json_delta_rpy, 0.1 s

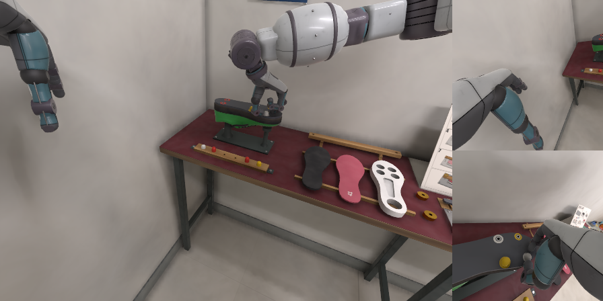R 618 -302 158, 0 0 -100, -20 -98 0, 13, tips 22 34 133, 26 81 135, 9 55 85. L 537 269 336, 0 0 -100, -100 0 0, 119, tips 21 13 152, 30 -130 154, 6 -130 154. Base. Camera 86 195 497, 69 -43 -58, -50 -86 4

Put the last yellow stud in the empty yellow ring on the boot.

{"right": {"position": {"x": 0.0, "y": 0.0, "z": 1.1}, "middle": {"middle_x": 0.0, "middle_y": -0.4, "middle_z": 1.4}}}
